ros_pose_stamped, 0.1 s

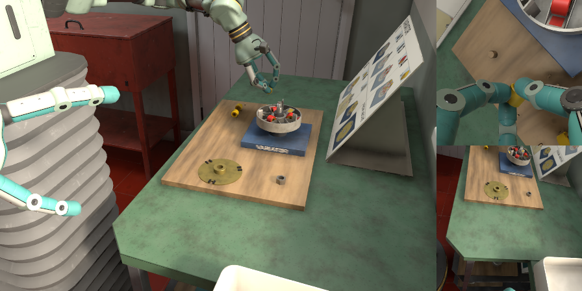R 421 -198 1116, 19 87 -45, 94 -29 -18, 142, tips 0 -82 147, 71 41 147, -71 41 147. L 511 458 933, 50 6 -87, -22 -96 -19, 8, tips 0 14 146, 6 -3 143, -12 -9 146. Base. Camera 719 -473 1323, -31 79 -52, 94 35 -3
right_pose: {position: {x: 0.4208, y: -0.1977, z: 1.1158}, orientation: {x: -0.711, y: -0.468, z: -0.373, w: 0.369}}
right_gripper: {position: 0.1421}
right_thumb: {thumb_x: 0.0000, thumb_y: -0.0818, thumb_z: 0.1467}
right_index: {index_x: 0.0707, index_y: 0.0408, index_z: 0.1467}
right_middle: {middle_x: -0.0707, middle_y: 0.0408, middle_z: 0.1467}
left_pose: {position: {x: 0.5108, y: 0.4580, z: 0.9334}, orientation: {x: -0.957, y: 0.132, z: -0.250, w: 0.063}}
left_gripper: {position: 0.0080}
left_thumb: {thumb_x: 0.0000, thumb_y: 0.0145, thumb_z: 0.1463}
left_index: {index_x: 0.0058, index_y: -0.0035, index_z: 0.1425}
left_middle: {middle_x: -0.0119, middle_y: -0.0088, middle_z: 0.1464}
base: {forward: 0.0000, left: 0.0000, turn_left: 0.000}

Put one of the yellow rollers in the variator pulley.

right_pose: {position: {x: 0.4220, y: -0.1980, z: 1.1153}, orientation: {x: -0.711, y: -0.467, z: -0.373, w: 0.370}}
left_pose: {position: {x: 0.5420, y: 0.4231, z: 0.9760}, orientation: {x: -0.982, y: -0.042, z: -0.176, w: 0.059}}
left_gripper: {position: 0.0000}
left_thumb: {thumb_x: 0.0000, thumb_y: 0.0045, thumb_z: 0.1413}
left_index: {index_x: 0.0018, index_y: -0.0015, index_z: 0.1405}
left_middle: {middle_x: -0.0019, middle_y: 0.0032, middle_z: 0.1394}
base: {forward: 0.0001, left: 0.0000, turn_left: 0.000}
